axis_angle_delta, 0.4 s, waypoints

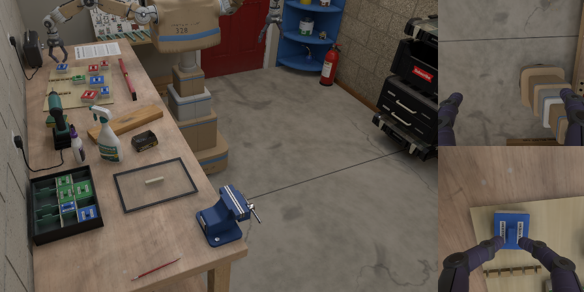R -104 -782 962, 1 0 -100, 29 96 1, 18, tips 0 -17 146, 0 17 146. L 440 356 1147, 0 0 -100, 0 -100 0, 126, tips 0 75 146, 0 -74 147. Base. Camera 2135 -736 1965, -70 33 -63, 40 92 2

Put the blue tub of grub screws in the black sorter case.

right position: -0.2 -0.1 0.0; rotation: -0.59 0.79 0.15 0.3; thumb: 0.0 0.0 0.0; index: 0.0 0.0 0.0
left position: 0.0 0.0 0.0
base: 0.0 0.0 0.0
